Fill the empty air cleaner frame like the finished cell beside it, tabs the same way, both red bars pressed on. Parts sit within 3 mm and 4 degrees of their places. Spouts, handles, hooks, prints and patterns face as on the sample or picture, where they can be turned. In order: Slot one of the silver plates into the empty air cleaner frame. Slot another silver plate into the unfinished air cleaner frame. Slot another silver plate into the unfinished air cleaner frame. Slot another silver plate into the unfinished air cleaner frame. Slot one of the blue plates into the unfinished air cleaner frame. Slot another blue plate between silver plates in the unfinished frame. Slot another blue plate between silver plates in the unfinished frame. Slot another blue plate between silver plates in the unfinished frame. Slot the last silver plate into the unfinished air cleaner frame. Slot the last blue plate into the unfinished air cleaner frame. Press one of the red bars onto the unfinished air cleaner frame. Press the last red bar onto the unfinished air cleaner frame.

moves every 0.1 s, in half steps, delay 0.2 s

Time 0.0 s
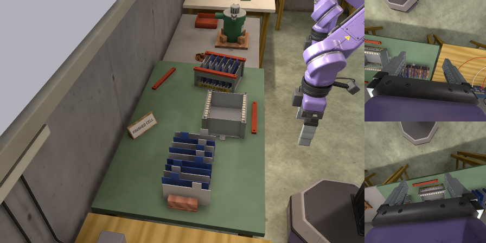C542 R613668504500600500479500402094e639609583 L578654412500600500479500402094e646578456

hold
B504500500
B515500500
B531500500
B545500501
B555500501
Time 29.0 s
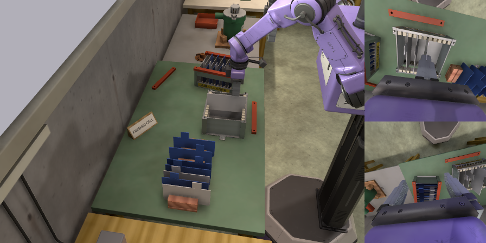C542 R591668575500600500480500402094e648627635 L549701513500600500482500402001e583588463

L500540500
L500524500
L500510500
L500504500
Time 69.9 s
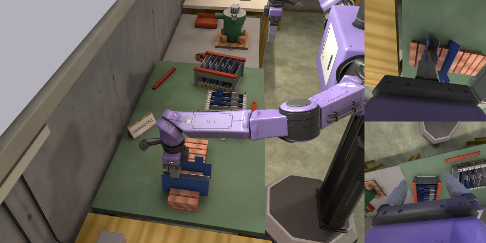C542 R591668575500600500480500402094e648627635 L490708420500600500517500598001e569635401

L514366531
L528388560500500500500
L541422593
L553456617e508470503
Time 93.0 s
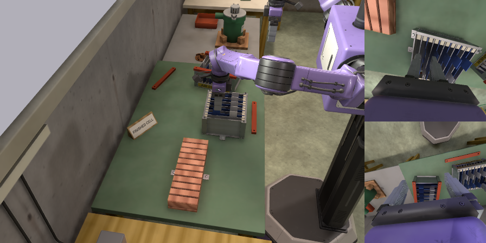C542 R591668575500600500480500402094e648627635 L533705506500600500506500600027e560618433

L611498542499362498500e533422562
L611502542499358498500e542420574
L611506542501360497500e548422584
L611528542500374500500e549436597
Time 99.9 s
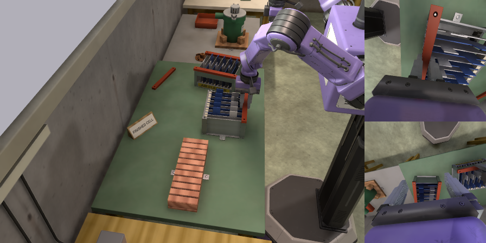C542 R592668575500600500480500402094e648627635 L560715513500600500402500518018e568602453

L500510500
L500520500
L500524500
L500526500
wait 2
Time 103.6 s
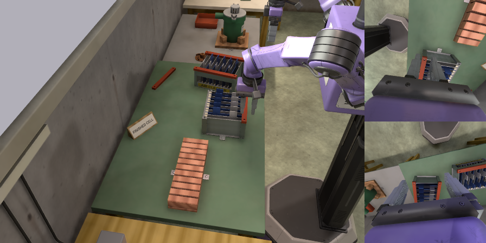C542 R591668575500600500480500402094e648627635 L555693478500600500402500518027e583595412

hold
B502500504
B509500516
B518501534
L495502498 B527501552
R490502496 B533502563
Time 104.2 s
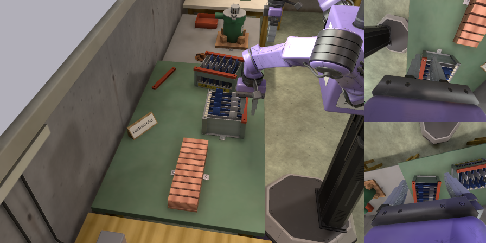C542 R588668574500600500482500402094e639627635 L554693476499600500401499515027e583595409

B536502569
B536502569
B533502563
B528502553
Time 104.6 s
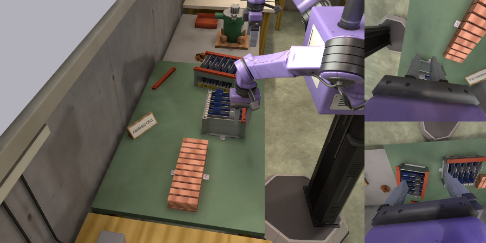C542 R561668561500600500500500400094e600627631 L546694459500600500400500497027e588595398

B520501538
R503498503 B510500518
hold
hold
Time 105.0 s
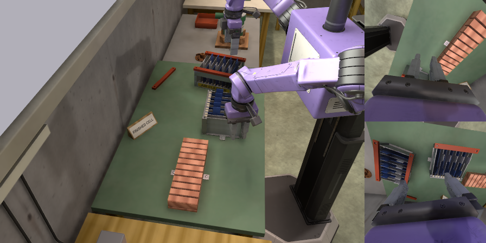C542 R543668548501600500514500401094e576627624 L542694445500600500401500483027e591595392

L504498505
hold
hold
hold
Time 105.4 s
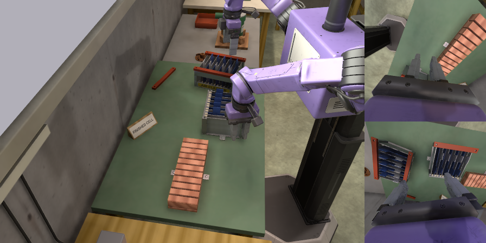C542 R544668549500600500514500401094e577627624 L543693446500600500401500483027e591595392

hold
hold
R488506509500508500460
R469514519500520500460
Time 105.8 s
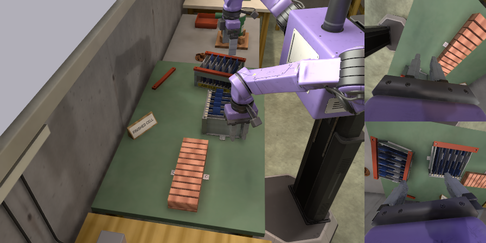C542 R544668549500600500514500401094e577627624 L542693446500600500401500483027e591595393

R440528539500542500460
R417540557500564500473
R401548570500582500500
R392552575500594500500
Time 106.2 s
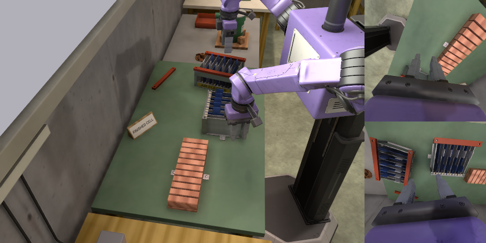C542 R538670552500600500501500400033e578630625 L542694445500600500401500483027e591595393

R387554577501604502500
R385554578503610501500
R385554578503614501500
R387556577501616502500
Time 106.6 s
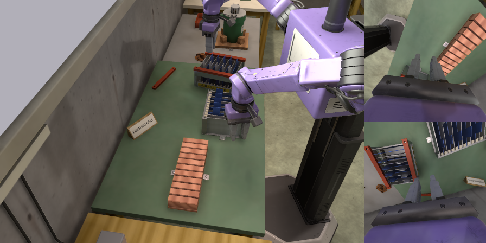C542 R521679564501600499451500413027e577632626 L542693446500600500401500483027e591595393

R387556577501616502500
R387556577501614502500
R385554578501612502500
R385554578501610502500
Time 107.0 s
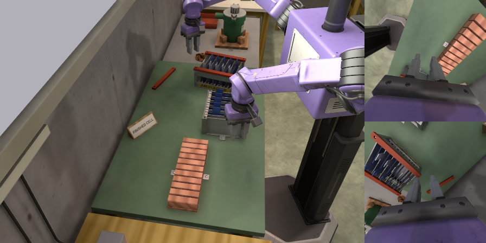C542 R505686575501600500412500452027e573632624 L542693446500600500401500483027e591595393

R386558575501604502500e437516460
R391564573501594502500e432520454
R403582564501576502500e433532451
R419600551501556502500
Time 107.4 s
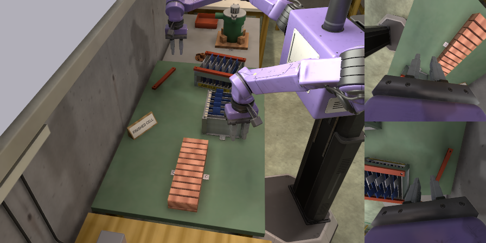C542 R485696589501600500402501517027e561633617 L542693446500600500401500483027e591595393

R445610535501534502500
R469608519
R486590508
R494566502
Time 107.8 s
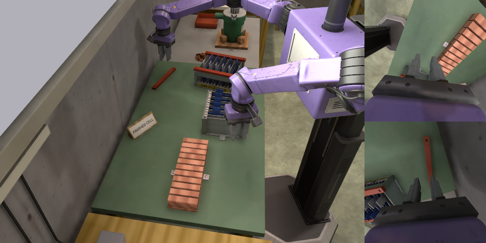C542 R473712598501600500411501546027e553640610 L542694446500600500401500483027e591595393

R498540501
R499524498
hold
hold
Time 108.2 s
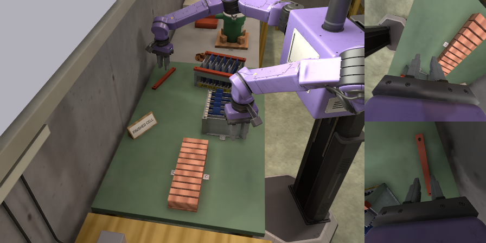C542 R472722598500600500412500547027e551643608 L542693446500600500401500483027e591595393

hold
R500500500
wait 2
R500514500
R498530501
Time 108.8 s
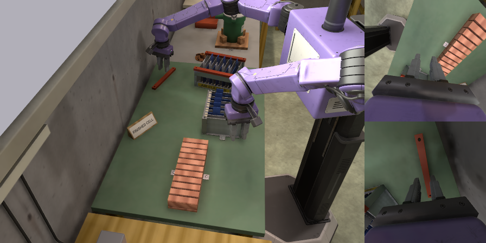C542 R471723598500600500412500547027e551644608 L542693446500600500401500483027e591595393

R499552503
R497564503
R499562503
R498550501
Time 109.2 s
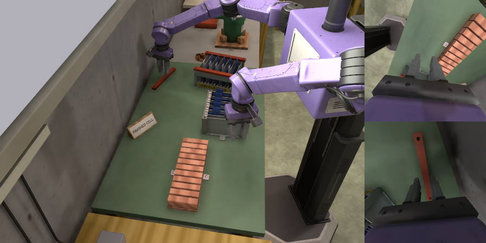C542 R471730598500600500412500547027e550647606 L543693446500600500401500483027e591595393

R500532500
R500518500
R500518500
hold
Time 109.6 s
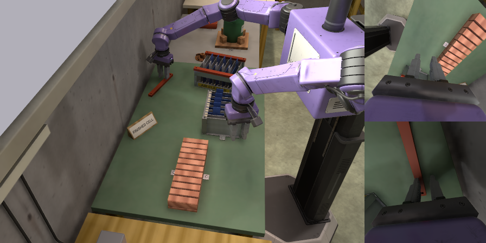C542 R471735599500600500412500547026e548649604 L543693445500600500401500483027e591595393

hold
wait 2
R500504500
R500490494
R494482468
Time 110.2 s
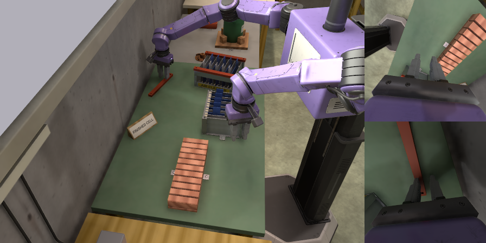C542 R471735599500600500412500547026e548649604 L543693445500600500401500483027e591595393

R486478439
R484486420501500502500
R484502422
R488520447
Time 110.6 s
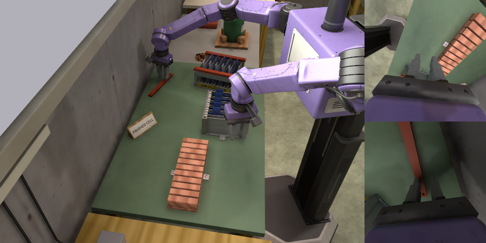C542 R470733593500600500412500547027e547648603 L542693446500600500401500483027e591595393

R493530472
R497528493
R499518498
hold
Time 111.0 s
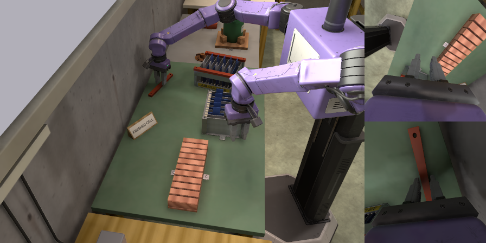C542 R468736585500600500412500547027e544650599 L542694445500600500401500483027e591595393

hold
hold
hold
hold
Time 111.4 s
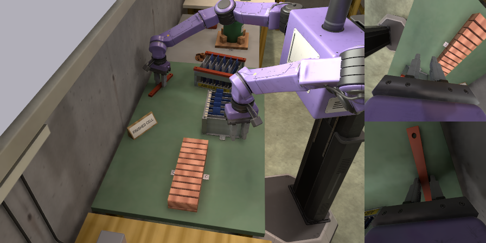C542 R468737584500600500412500547027e544650598 L543693445500600500401500483027e591595393

hold
R500500500500500500473
hold
hold
hold
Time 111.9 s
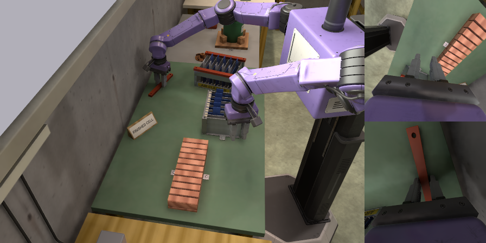C542 R468737585500600500412500547019e544650598 L542693446500600500401500483027e591595393

R502498499
R502484499
R500462500
R500426500
R502394499
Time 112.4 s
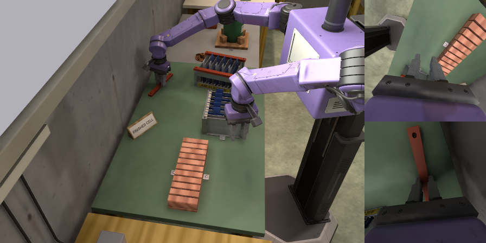C542 R468735585500600500412500547018e545649599 L542694446500600500401500483027e591595393

R503370497
R509362490
R525370471499498498500
R544386448499496498500
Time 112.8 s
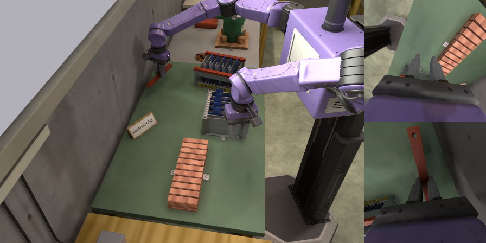C542 R468717584499600500412499547018e547640603 L542693446500600500401500483027e591595393

R565418425499492498500
R582450407502488499500e529480529
R592478395502486499500
R594492390499484498500
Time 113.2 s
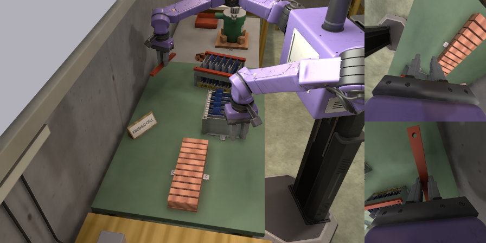C542 R476702574499600500410499544018e552633608 L543693446500600500401500483027e591595393

R595498387499482498500
R595500387499480498500
R597500386499480498500
R597500386499480498500
